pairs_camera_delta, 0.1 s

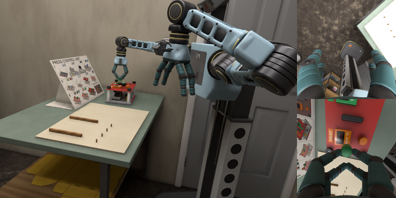R -184 -138 1360, -10 96 25, 99 8 9, 19, tips 18 -17 130, 19 18 131, -19 5 126, -19 -5 126. L 79 -41 683, -9 95 28, -60 -28 75, 112, tips 19 66 131, 19 -66 131, -19 -66 131, -19 66 131. Base. Camera 1237, 9 -96 -28

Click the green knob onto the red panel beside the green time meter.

R: position x=+26 y=-11 z=+65 rotation rx=-0.1 ry=+1.4 rz=+0.4 grip=-15 thumb thumb_x=+0 thumb_y=+26 thumb_z=-13 index index_x=+0 index_y=-41 index_z=-26 middle middle_x=+0 middle_y=-24 middle_z=-16 ring ring_x=+0 ring_y=+24 ring_z=-17 | L: position x=+0 y=+0 z=+0 rotation rx=-0.1 ry=+0.0 rz=+0.0 | base forward=+0 left=+0 turn_left=+0.0
